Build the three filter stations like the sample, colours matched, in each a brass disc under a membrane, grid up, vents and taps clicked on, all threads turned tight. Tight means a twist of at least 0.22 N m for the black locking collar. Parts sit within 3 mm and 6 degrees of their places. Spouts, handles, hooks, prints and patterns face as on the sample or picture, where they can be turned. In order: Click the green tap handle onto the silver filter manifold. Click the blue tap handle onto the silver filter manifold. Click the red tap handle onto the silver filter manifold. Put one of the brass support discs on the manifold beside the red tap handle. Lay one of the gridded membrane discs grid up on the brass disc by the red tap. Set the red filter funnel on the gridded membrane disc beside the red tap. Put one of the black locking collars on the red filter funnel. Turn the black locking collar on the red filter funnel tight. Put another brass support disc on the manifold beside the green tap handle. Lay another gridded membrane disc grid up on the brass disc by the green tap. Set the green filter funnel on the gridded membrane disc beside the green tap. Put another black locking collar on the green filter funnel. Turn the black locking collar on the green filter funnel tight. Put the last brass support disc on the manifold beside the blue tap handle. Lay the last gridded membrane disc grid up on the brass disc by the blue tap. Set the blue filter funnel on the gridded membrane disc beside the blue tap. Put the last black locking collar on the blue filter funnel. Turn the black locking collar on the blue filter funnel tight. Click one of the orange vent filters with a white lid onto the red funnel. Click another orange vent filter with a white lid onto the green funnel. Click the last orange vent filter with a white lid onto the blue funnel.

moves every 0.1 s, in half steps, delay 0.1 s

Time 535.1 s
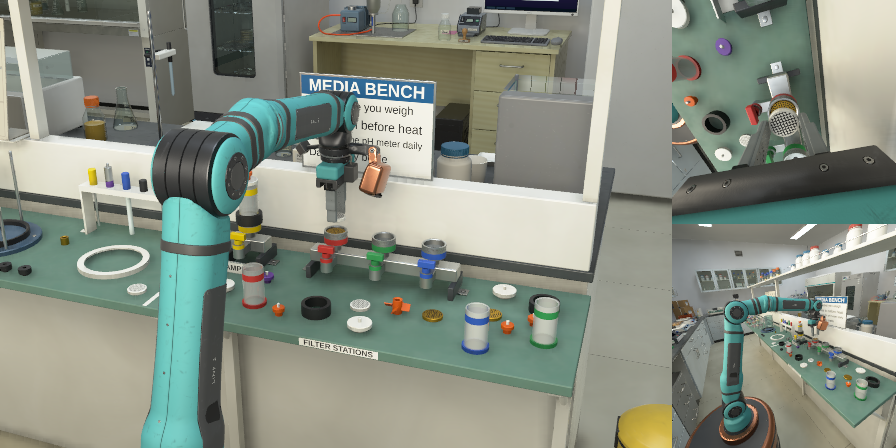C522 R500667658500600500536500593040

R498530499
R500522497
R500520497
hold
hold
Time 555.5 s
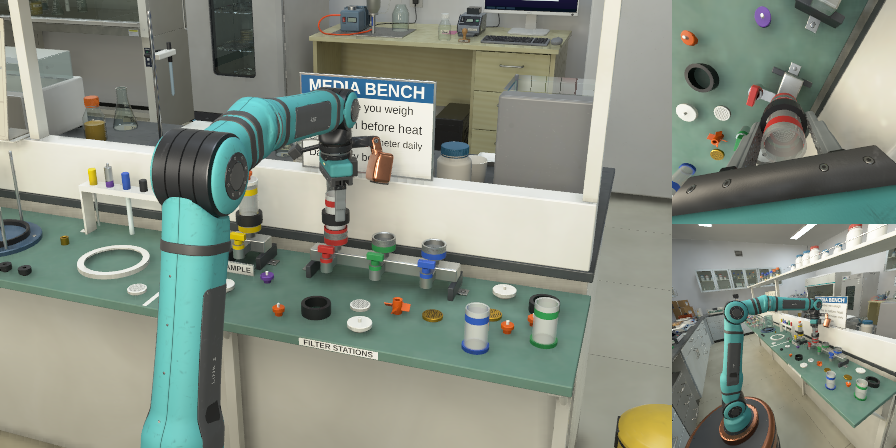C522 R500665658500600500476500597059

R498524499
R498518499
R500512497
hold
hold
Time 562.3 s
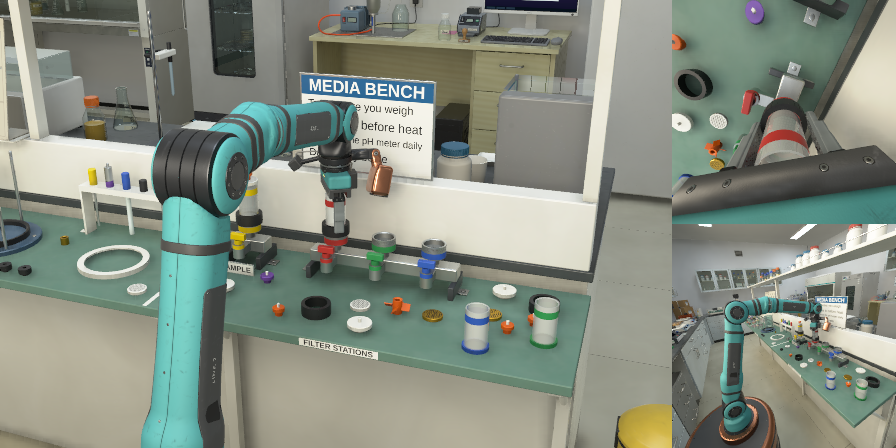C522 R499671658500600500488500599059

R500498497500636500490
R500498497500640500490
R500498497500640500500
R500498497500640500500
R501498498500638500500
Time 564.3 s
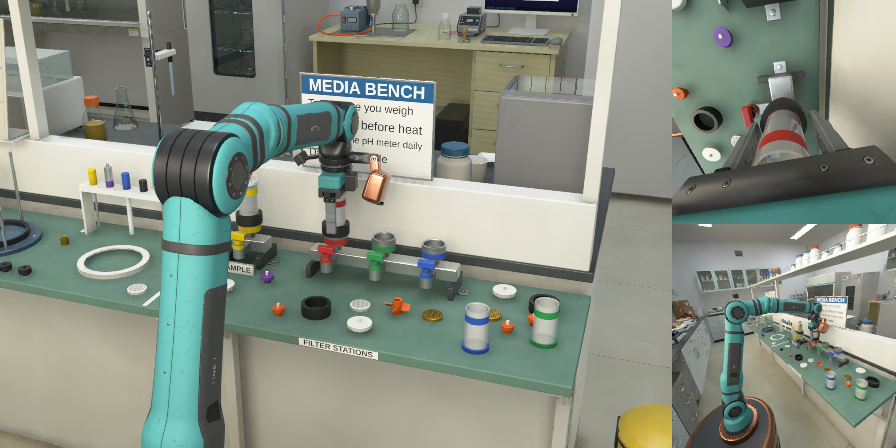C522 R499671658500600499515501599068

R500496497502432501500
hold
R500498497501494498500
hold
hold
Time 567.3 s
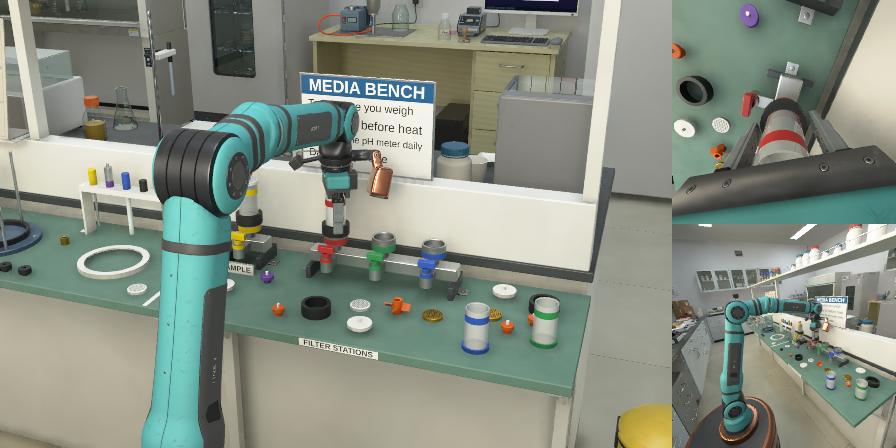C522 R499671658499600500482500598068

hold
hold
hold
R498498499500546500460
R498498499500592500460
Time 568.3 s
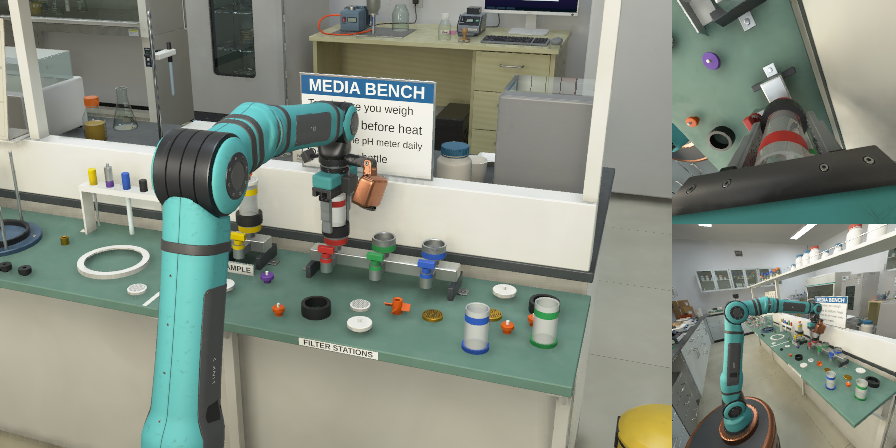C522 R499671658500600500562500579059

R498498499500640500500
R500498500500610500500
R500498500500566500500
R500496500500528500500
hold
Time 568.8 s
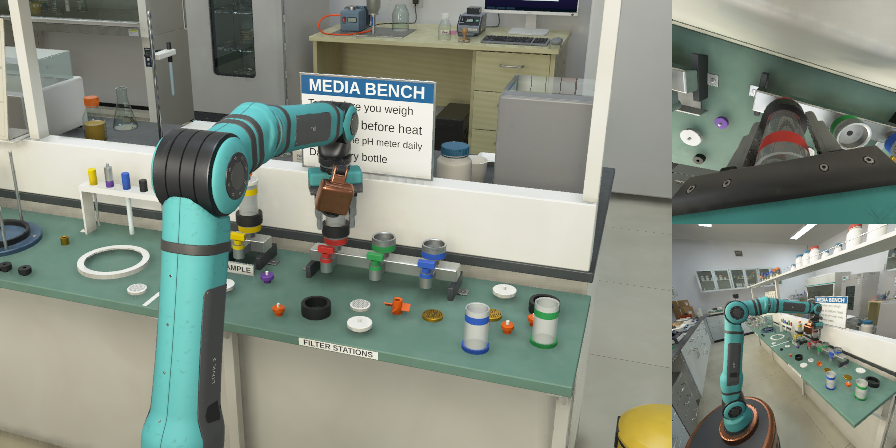C522 R499671658500600500599500512059

hold
hold
R500496500500454500510
R500496500500408500500
R500496500500370500500
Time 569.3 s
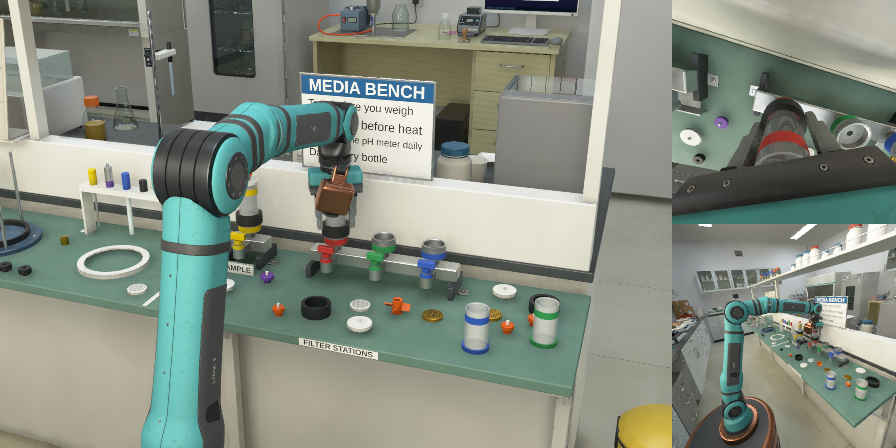C522 R499671658500600500598500521068

R498498499500362500500
R498498499500360500500
R498498499500360500500
R500498497500360500500
R500498497502360501500
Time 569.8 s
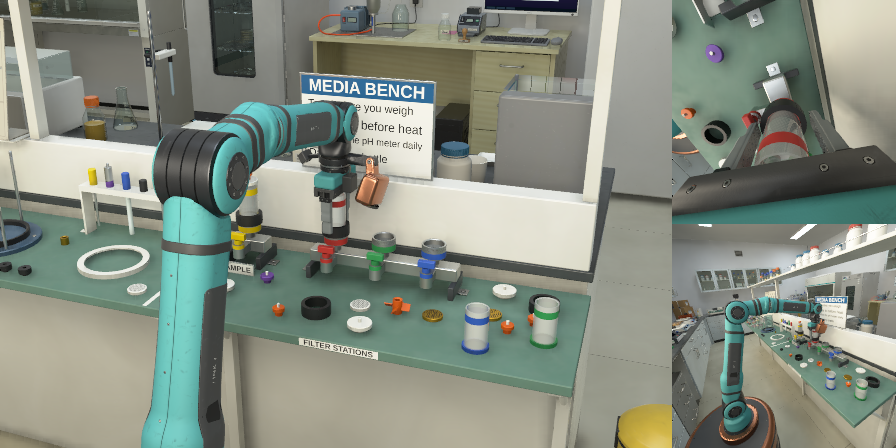C522 R499671658500600499535501594069

R500498497502390501500
R500498497503432500500
hold
R498496499
R498496499500500500500
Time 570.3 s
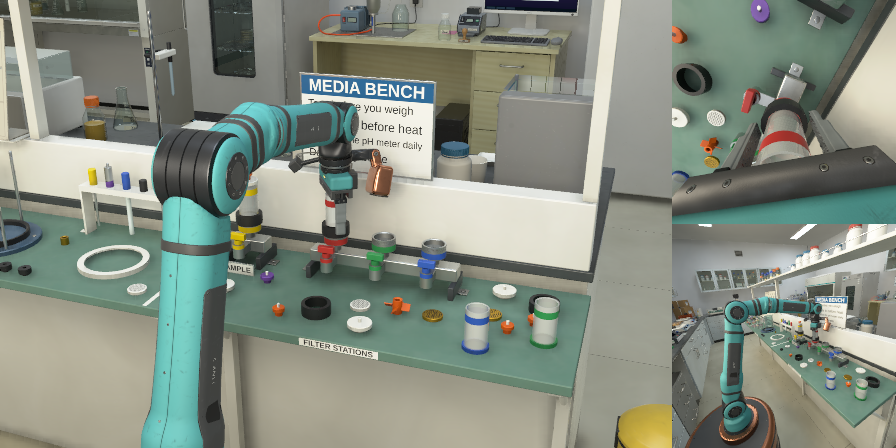C522 R499671658500600500475500597069

hold
hold
R498498499500544500460
R498498499500588500460
R498498499500624500460
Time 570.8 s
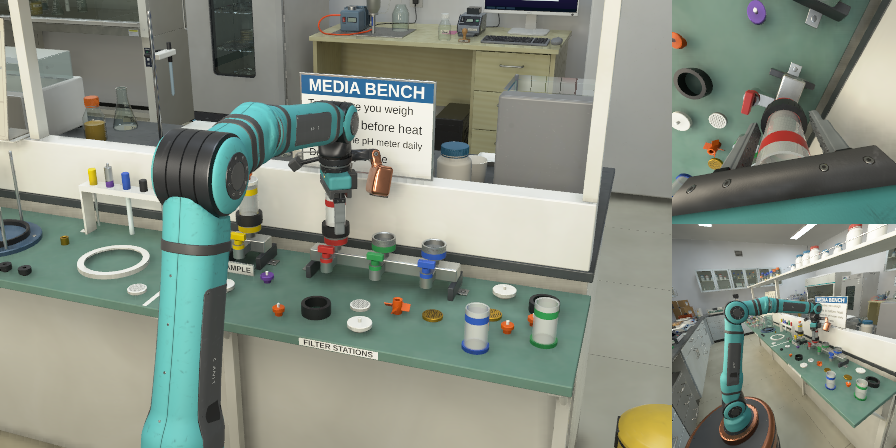C522 R499671658500600500487500599059

R500498497500634500490
R500498497500636500490
R500498497500636500490
R498498499500636500500
R498498499500636500500
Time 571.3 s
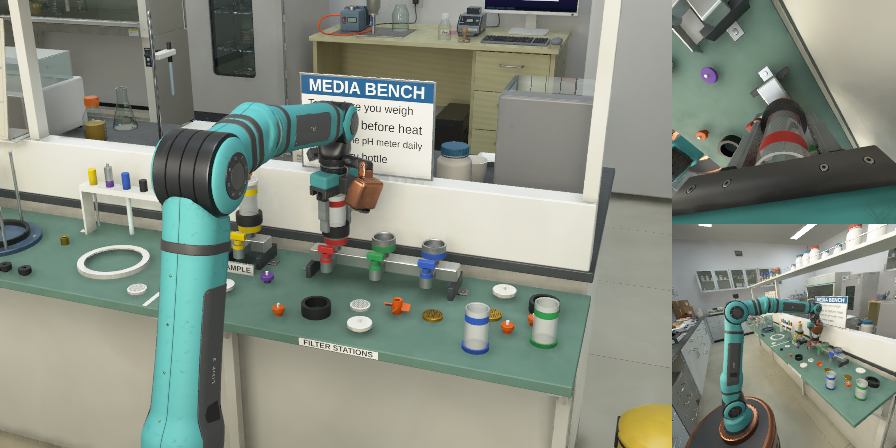C522 R499671658500600500574500567059

R500498500500636500500
R500498500500628500500
R501498498500592500500
hold
R501498498500516500500
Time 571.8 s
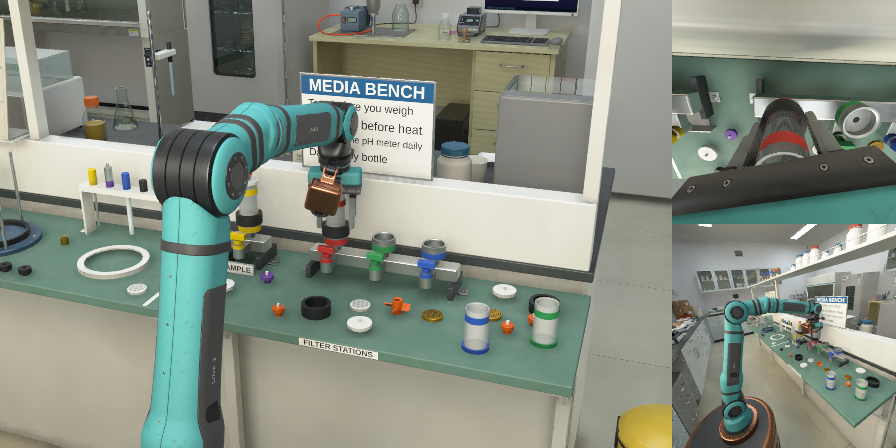C522 R499671658500600500599500487059

hold
hold
hold
R500498500500456500510
R500498500500412500500
R498498499500376500500
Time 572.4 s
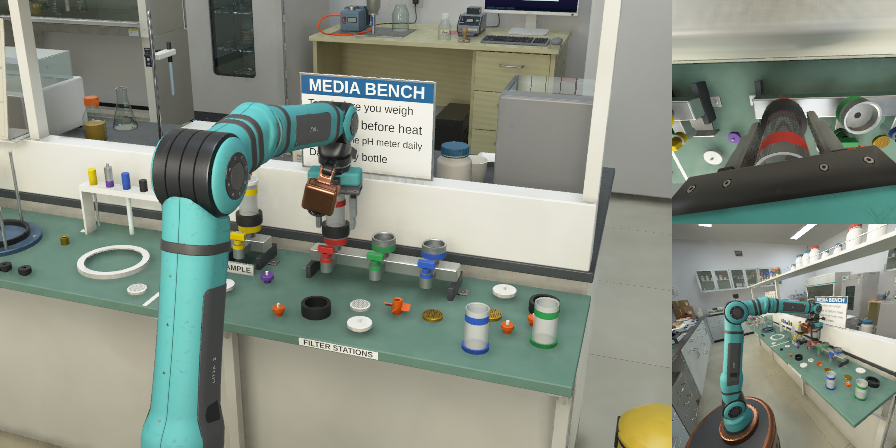C522 R499671658500600500599500487069

R500498497500366500500
R500498497500364500500
R500498497500364500500
R498498499501364498500
R498498499501364498500
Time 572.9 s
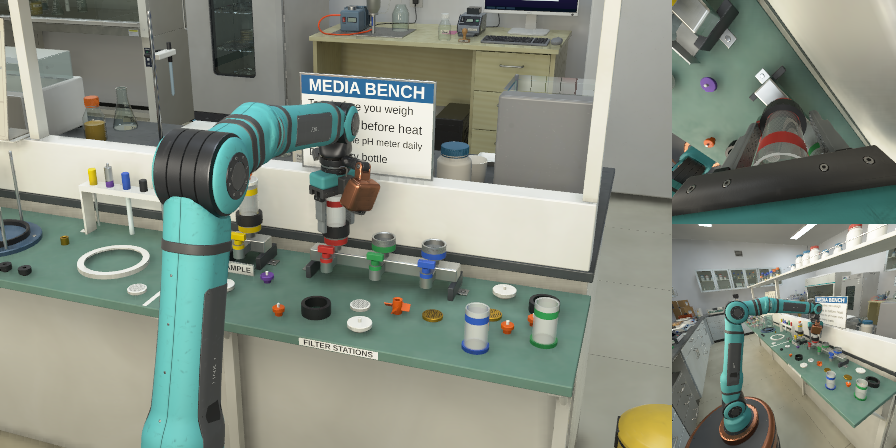C522 R499672658499600500569501573069

R498496499501364498500
R498498499500372500500
R500498497500408500500
R500498497
hold
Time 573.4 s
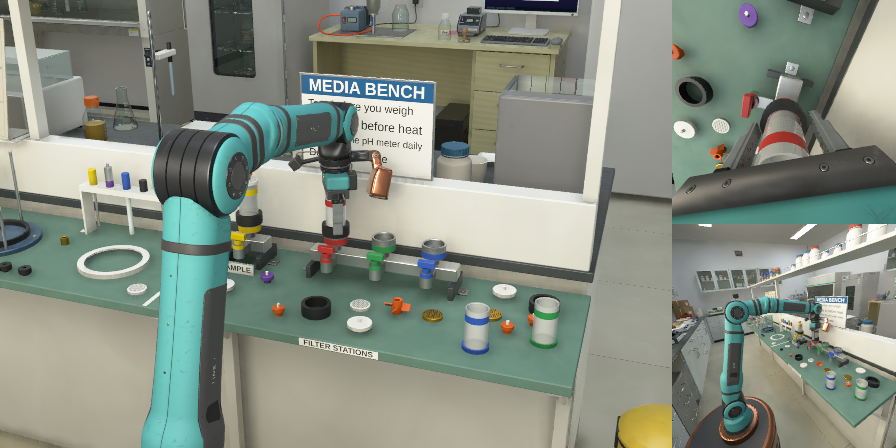C522 R499672658500600500483500598069

hold
hold
R498498499500544500460
R498498499500588500460
R498498499500624500460
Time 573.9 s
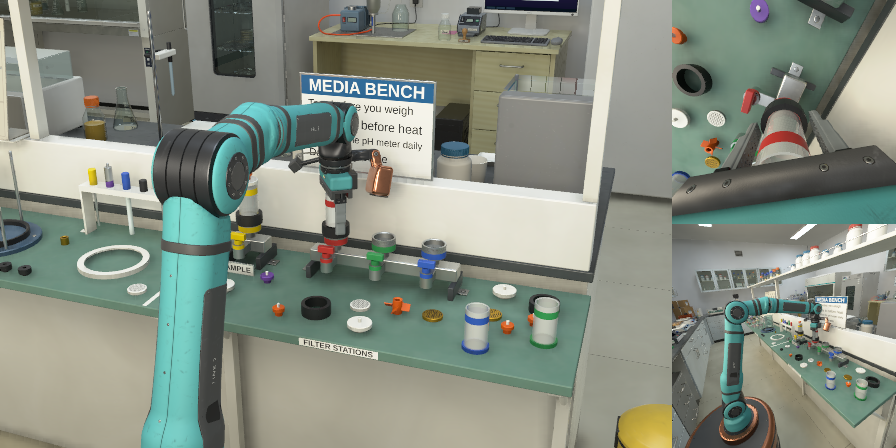C522 R499672658500600500480500598059

R498498499500634500490
R498498499500636500490
R498498499500636500490
R498498499500636500500
R498498499500634500500
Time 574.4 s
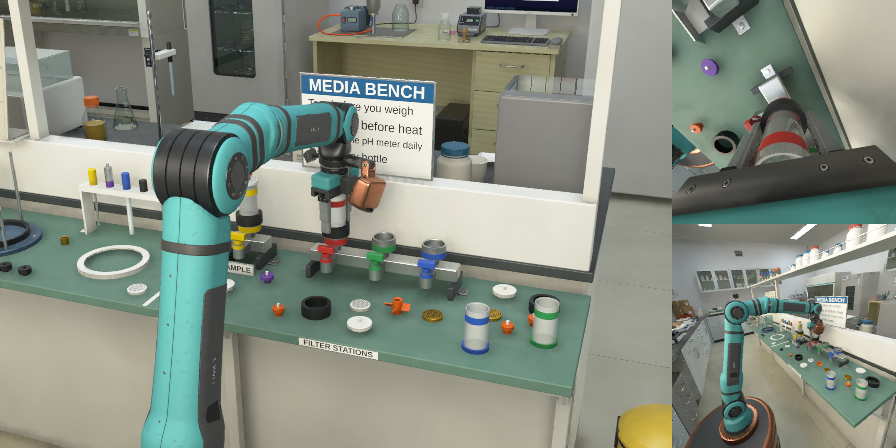C522 R499672658500600500567500574059

R500498500500634500500
R500498500500628500500
R500498500500592500500
R500498500500550500500
hold
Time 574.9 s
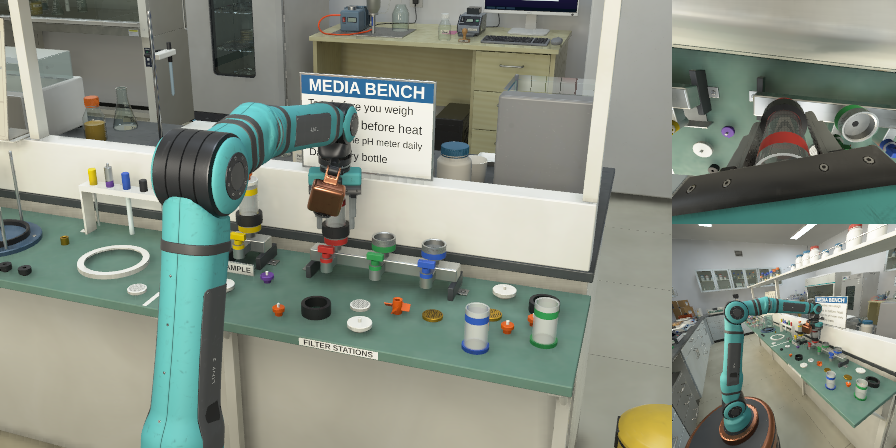C522 R499672658500600500600500491059

hold
hold
hold
R500498500500456500510
R500498500500410500500
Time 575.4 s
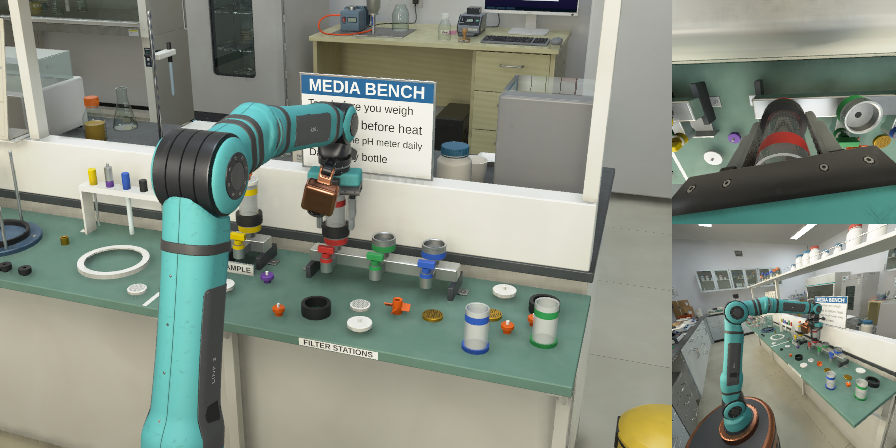C522 R499672658500600500599500483059

R500498500500376500500
R500496497500366500500
R500496497500364500500
R500496497500364500500
R498498499500364500500
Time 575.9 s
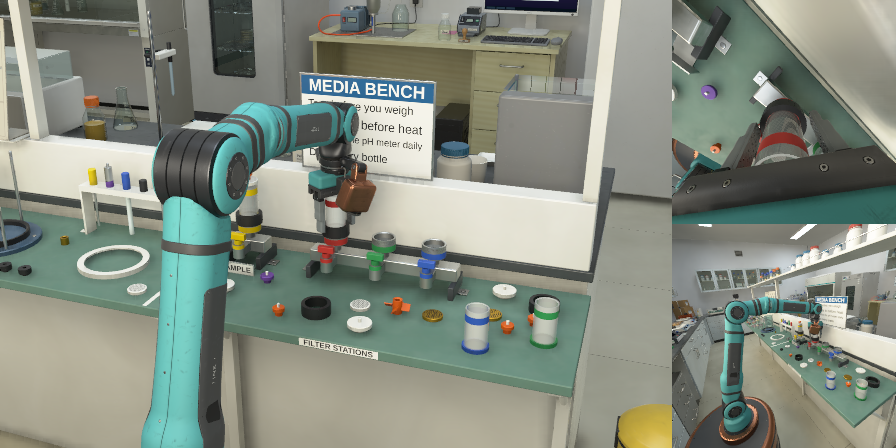C522 R499672658500600500576500565069

R498498499500364500500
R498498499501364498500
R500498497501372498500
R500496497500408500500
hold
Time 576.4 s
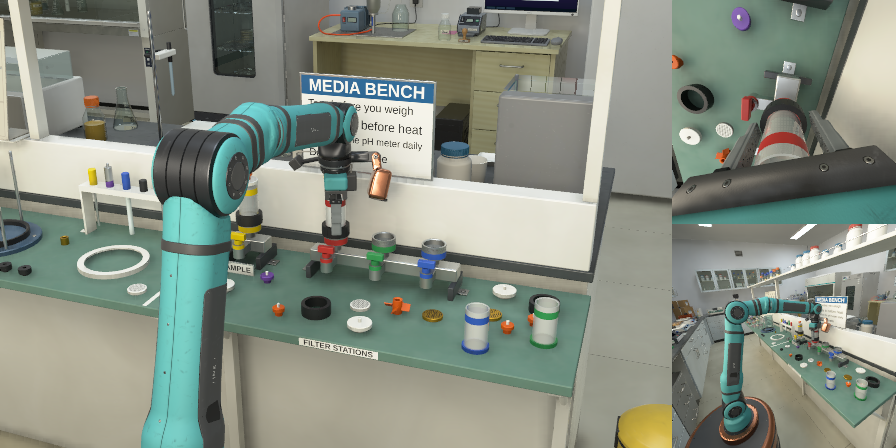C522 R499672658500600500489500599069

R498498499
hold
hold
hold
R500498497503544500460
R500498497503588500460
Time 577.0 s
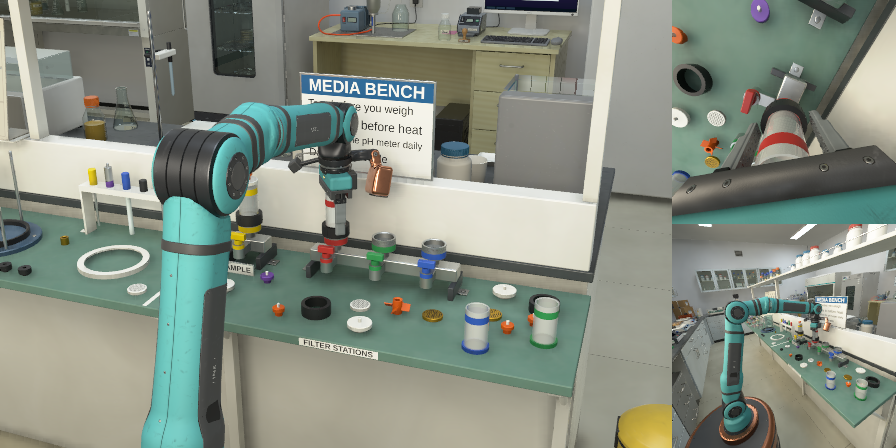C522 R499672658500600499476501597069

R500496497500624500460
R498496499500634500490
R498496499500636500490
R498496499500636500490
R498496499500636500500
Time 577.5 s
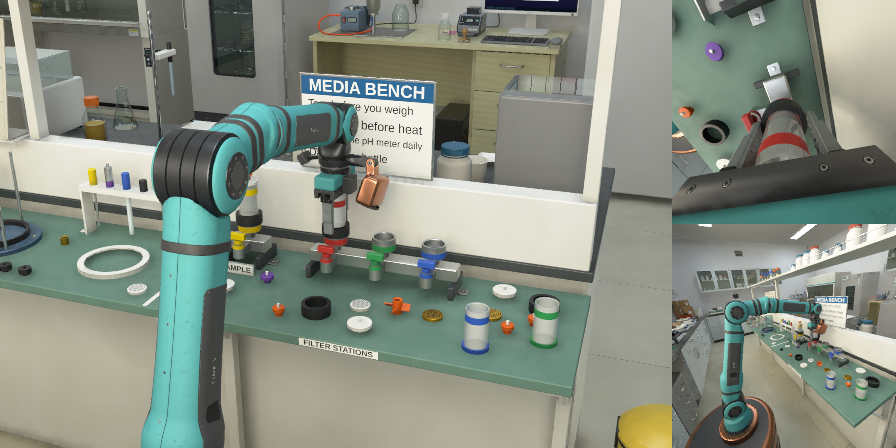C522 R499672658500600500551500586059

R500496500500636500500
R501496498500636500500
R501496498500628500500
R500496500500592500500
hold
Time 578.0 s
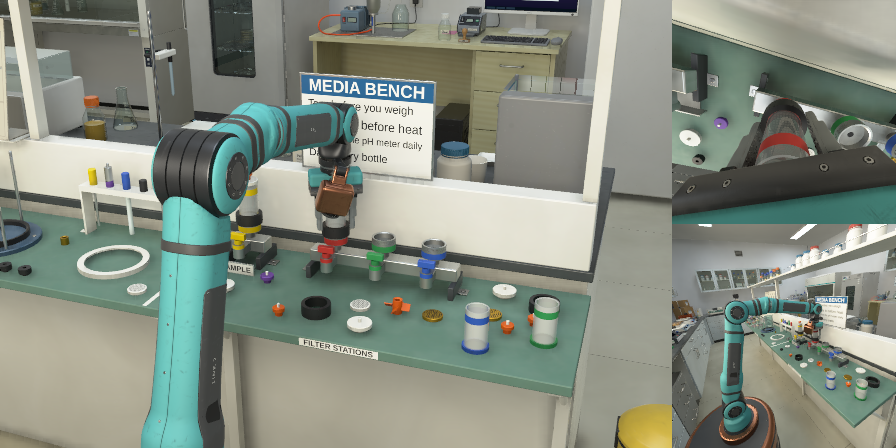C522 R499672658500600500600500505059

hold
hold
hold
R501496498500456500510
R501496498500412500509
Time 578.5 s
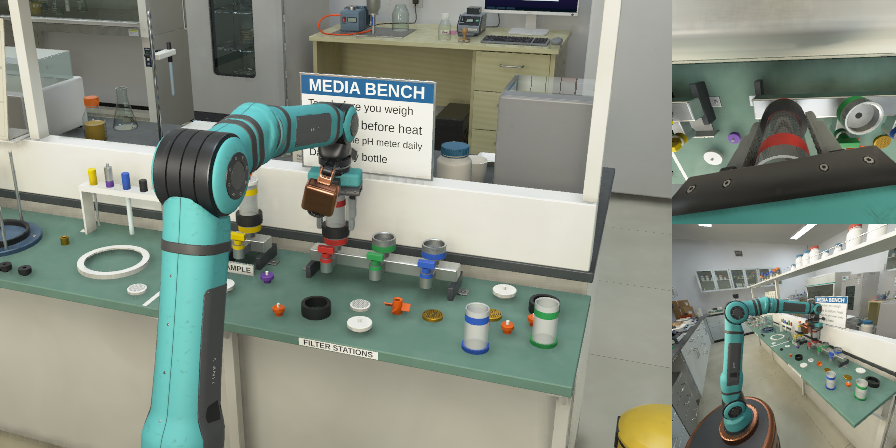C522 R499672658500600500599500483059

R501496498500376500500
R498498499500366500500
R497498497500364500500
R497498497501364498500
R500498497501364498500
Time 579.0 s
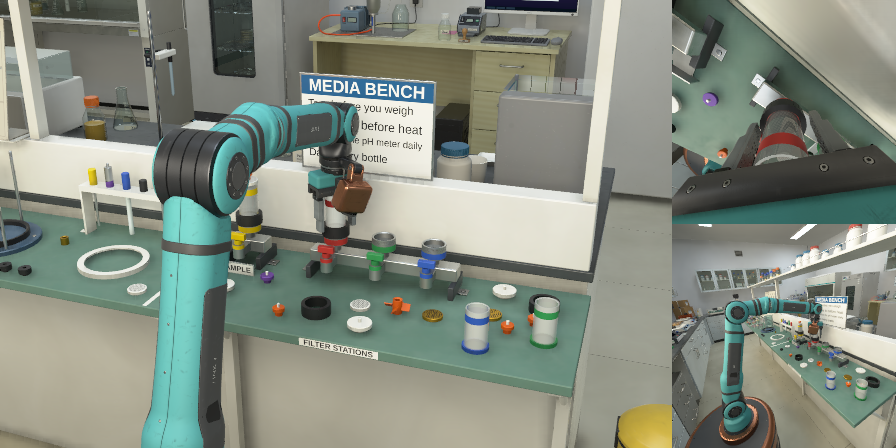C522 R499672658500600499582501557068

R500498497500364500500
R500498497500364500500
R498498499500372500500
R498496499502408501500
hold
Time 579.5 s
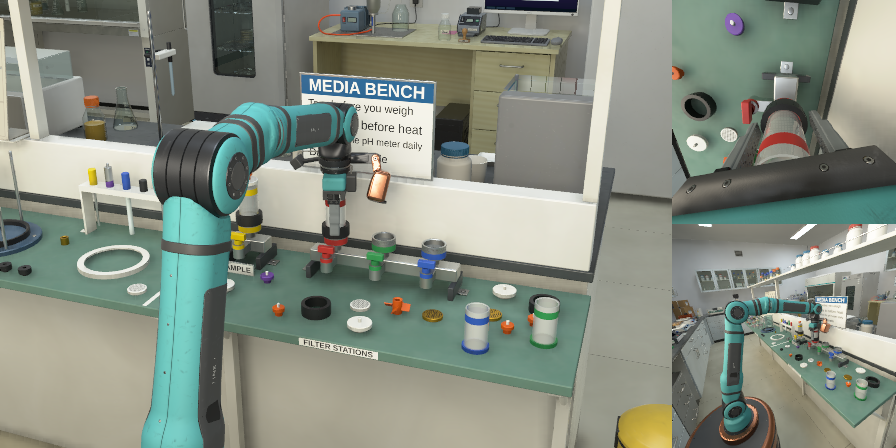C522 R499672658500600499497501600068

R501498498500484500500
hold
hold
hold
R498496499500544500460
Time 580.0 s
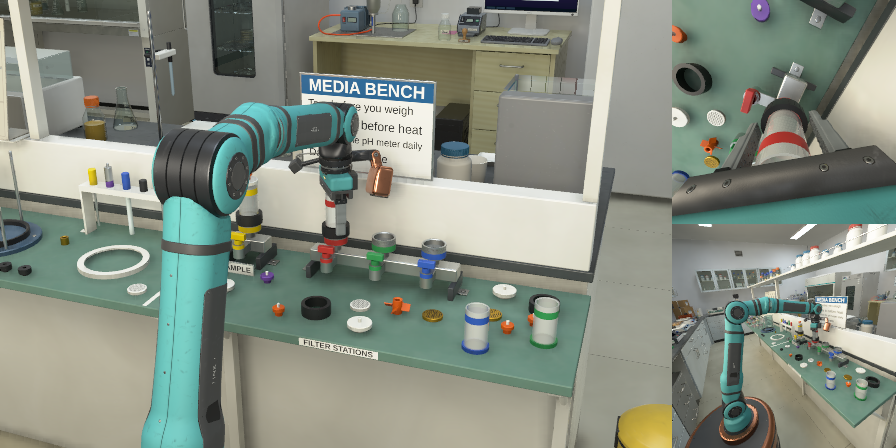C522 R499672658500600499476501597068

R498496499500588500460
R500496497500624500460
R498496499501634498490
R498496499501636498490
R498496499500636500490
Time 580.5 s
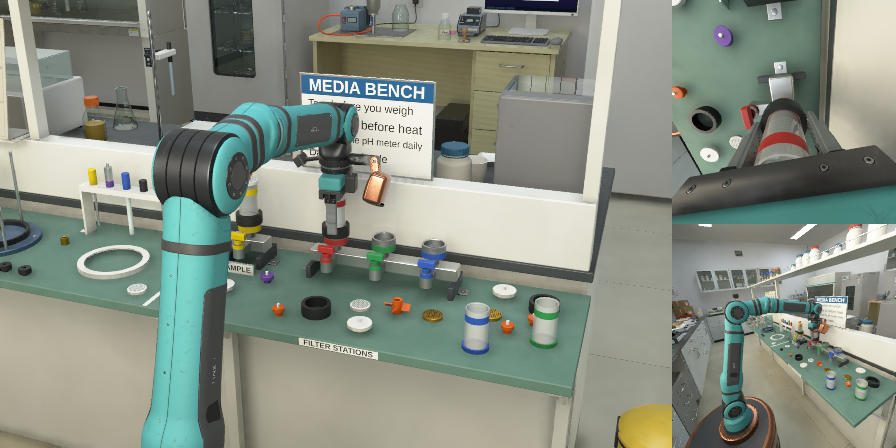C522 R499672658500600500533500594059

R498496499500636500500
R498496499500636500500
R498496499500636500500
R500496500500628500500
R500496500500592500500
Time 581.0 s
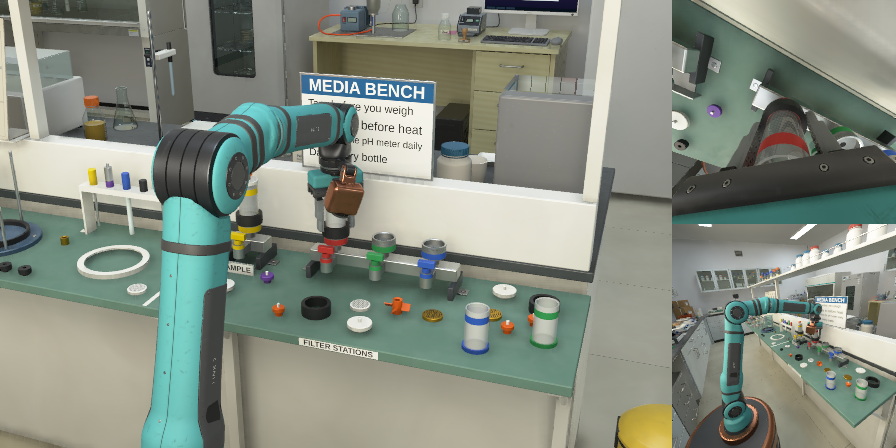C522 R499672658500600500597500524059

hold
hold
hold
hold
R500496500501456498510
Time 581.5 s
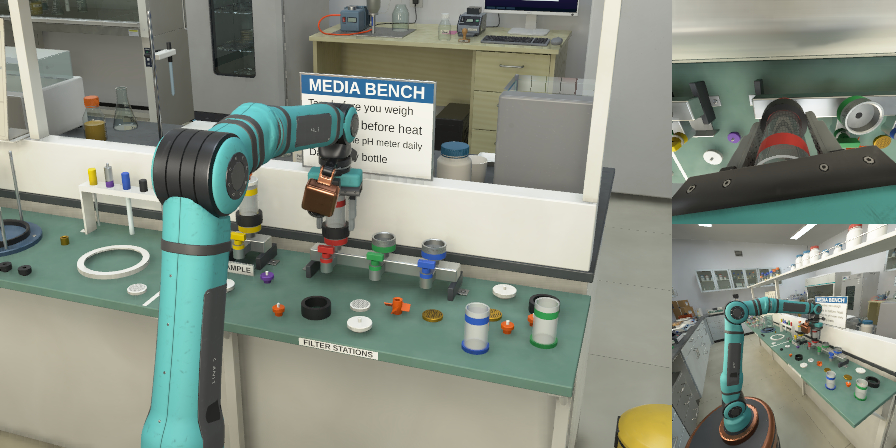C522 R499672658500600500599500483059

R500496500501412498509
R500496500500376500500
R500498497500366500500
R500498497500364500500
R500498497500364500500
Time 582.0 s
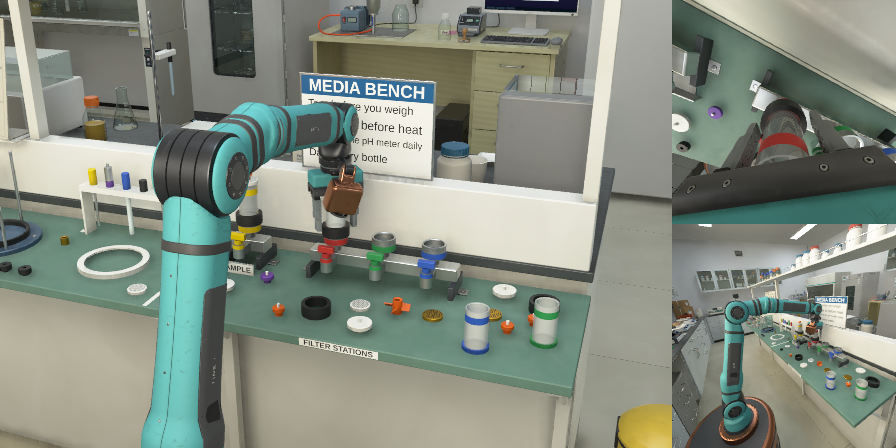C522 R499672658500600500592500540069

R498498499500364500500
R498498499500364500500
R498498499501364498500
R498498499503372500500
R500498497500408500500
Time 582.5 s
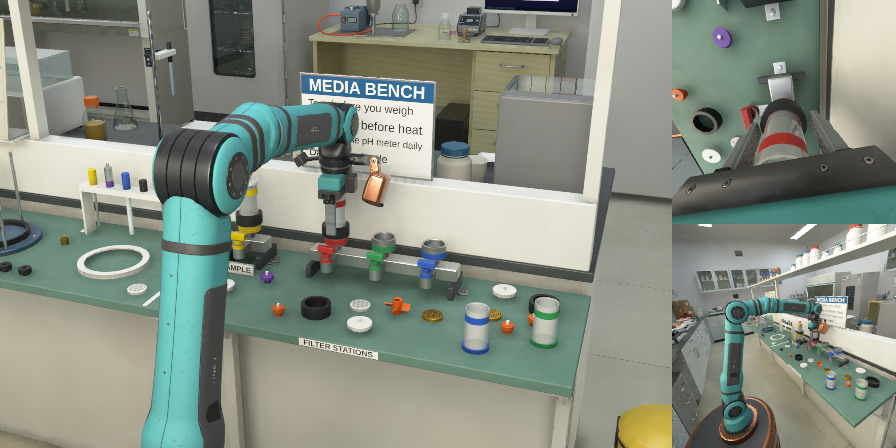C522 R499672658500600499516501599068

R500498497500452500500
R500498497500484500500
R498496499
hold
hold
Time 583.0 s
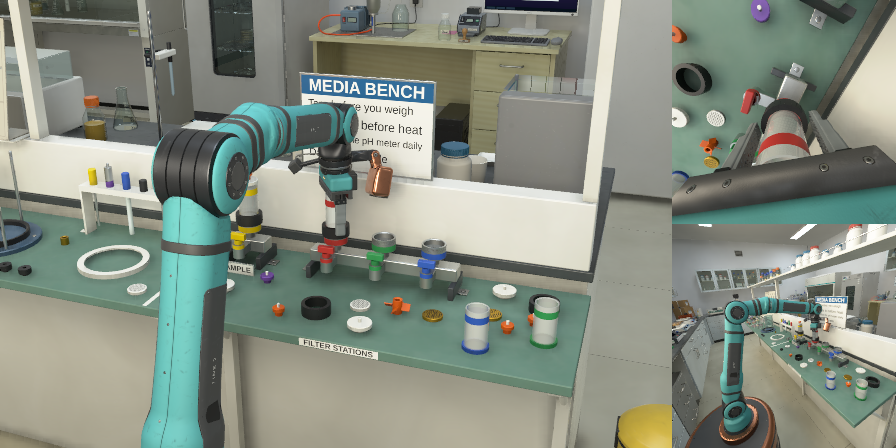C522 R499672658500600500476500597068

hold
R500498497500544500460
R500498497500588500460
R500498497500624500460
R500498497500634500490
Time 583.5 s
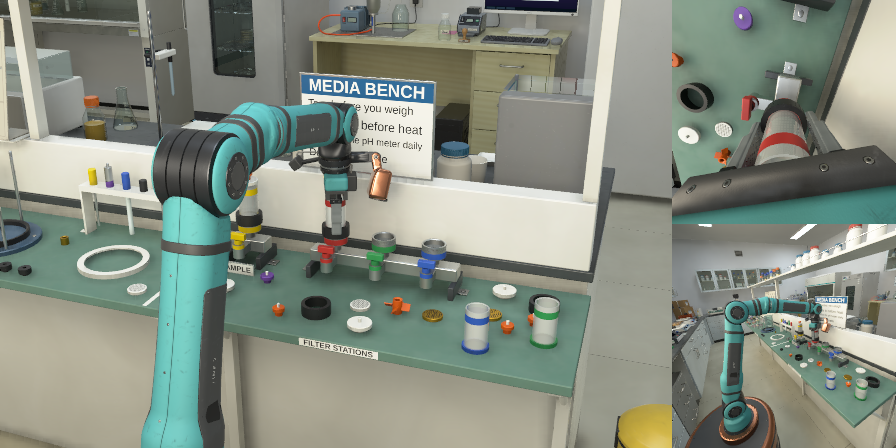C522 R499672658500600500504500600059

R498498499500636500490
R498498499500636500490
R498498499500636500500
R500498497500636500500
R500498497500636500500
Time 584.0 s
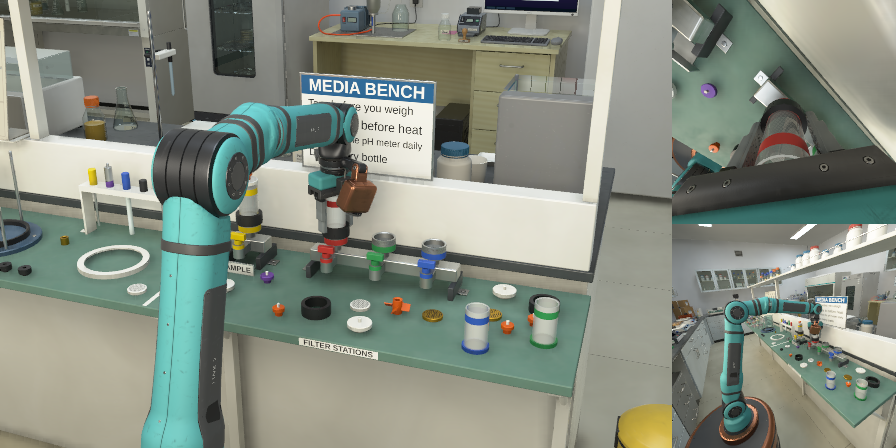C522 R499672658500600500586500551059

R500498497500628500500
R500498497500592500500
hold
hold
R500498497500504500500
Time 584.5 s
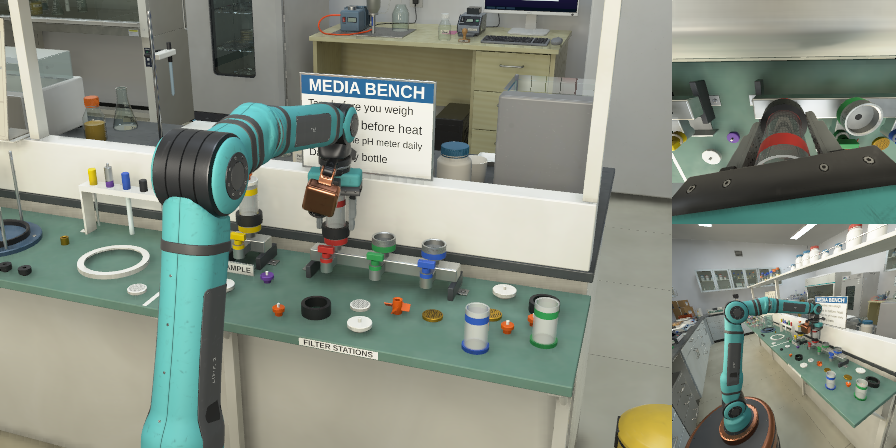C522 R499672658500600500599500484059

hold
hold
hold
R500498497500456500510
R500498497500412500509
R498498499500376500500
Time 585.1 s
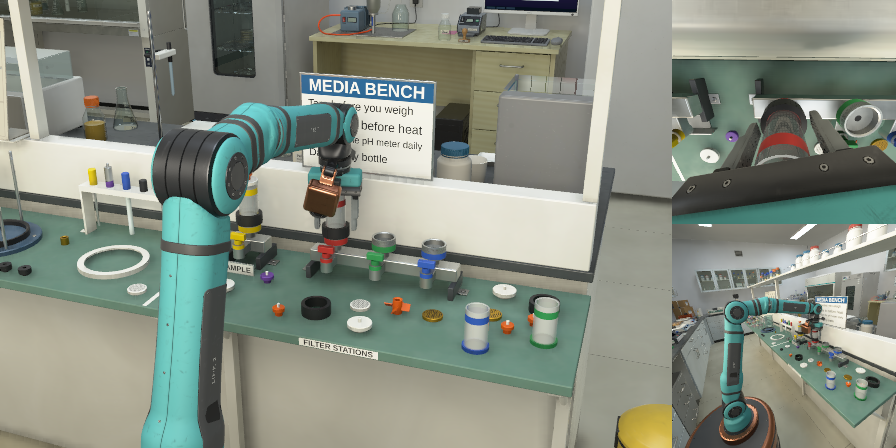C522 R499672658500600500600500494069

R500498500500366500500
R500498500500364500500
R498498499501364498500
R498498499501364498500
R498498499501364498500
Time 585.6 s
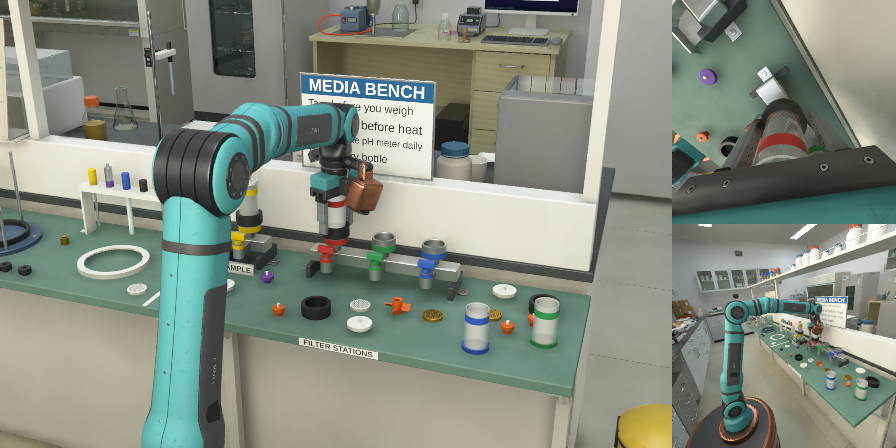C522 R499672658500600500561500579068

R500498497500364500500
R500498497500372500500
R500496497500410500500
R498496499500452500500
hold
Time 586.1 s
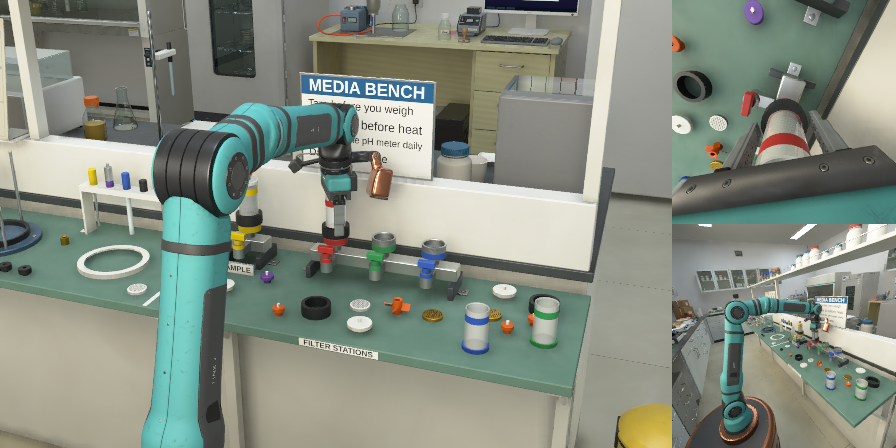C522 R499672658500600500479500598068

hold
hold
R500498497501544498460
R500498497501590498460
R500498497500626500460
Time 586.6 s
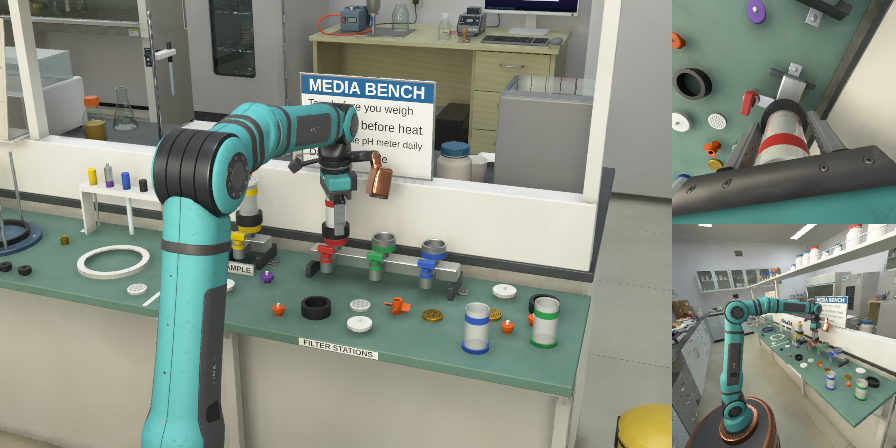C522 R499672658500600500487500599059

R500498497500636500490
R500498497500638500490
R500498497500638500490
R500498497500640500500
R498498499500642500500
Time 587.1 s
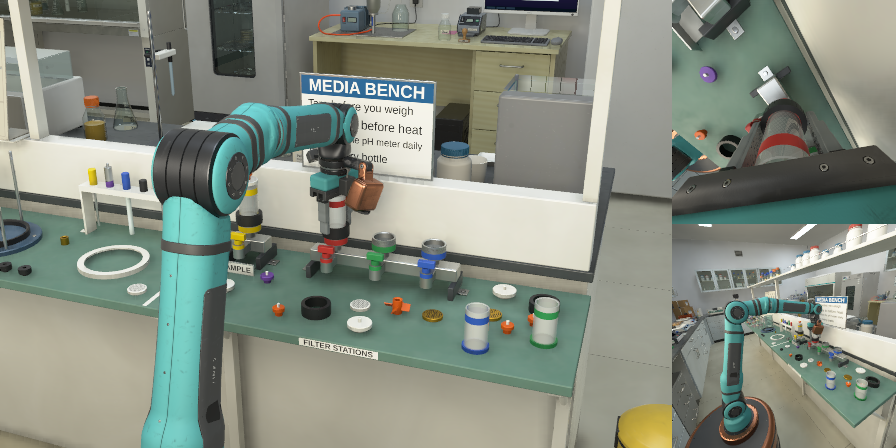C522 R499672658500600500573500568059

R498498499500618500500
R498498499500578500500
R500498497500542500500
R500498497500520500500
R500498497500516500500
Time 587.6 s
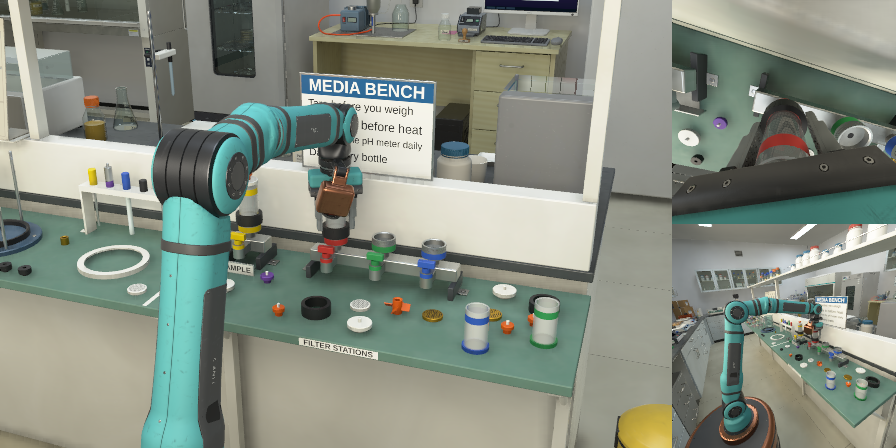C522 R499672658500600500599500514059

R500498497500516500500
R500498497500516500500
R500498497500516500500
R498498499500516500500
R498498499500514500500
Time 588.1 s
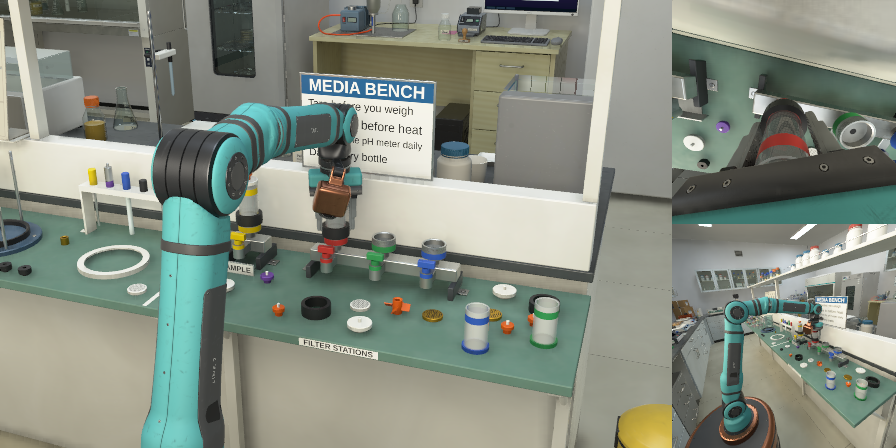C522 R499672658500600500600500507059

R498498499500514500500
R500498497500516500500
R500498497500516500500
R500498497500516500500
R498498499500516500500
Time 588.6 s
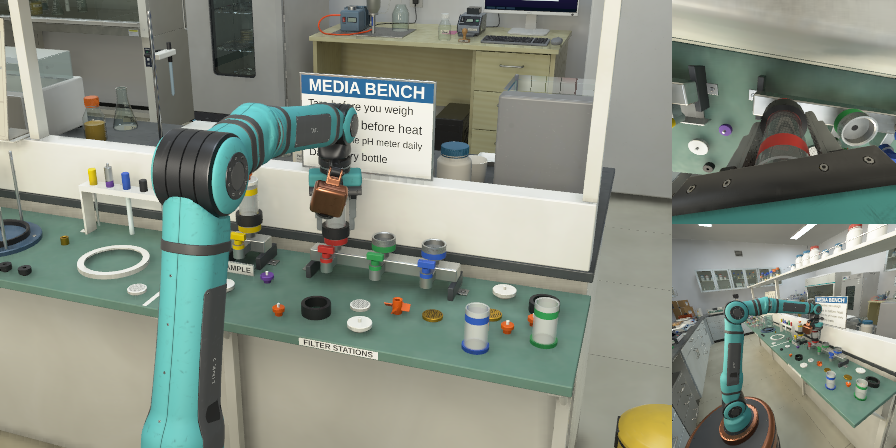C522 R499672658500600500600500501059

R498498499500516500500
R498498499500516500500
R498498499500516500500
R498498499500516500500
R500498497500516500500
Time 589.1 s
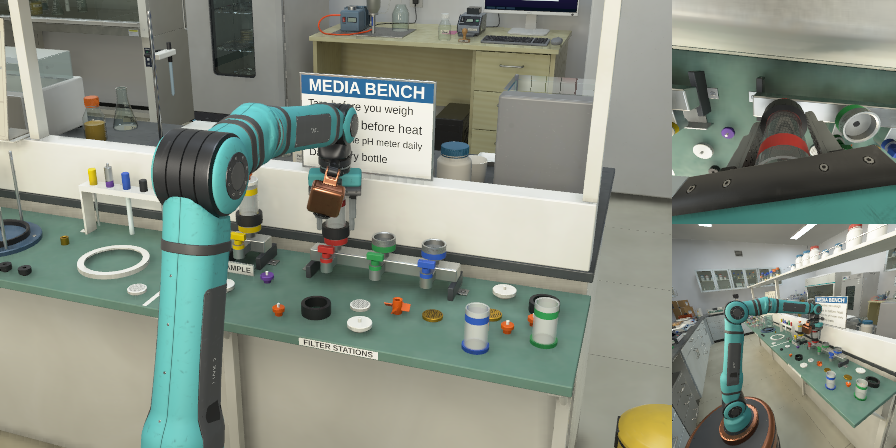C522 R499672658500600500600500495059

R500498497500516500500
R500498497500516500500
R498498499500516500500
R498498499500516500500
R498498499500514500500
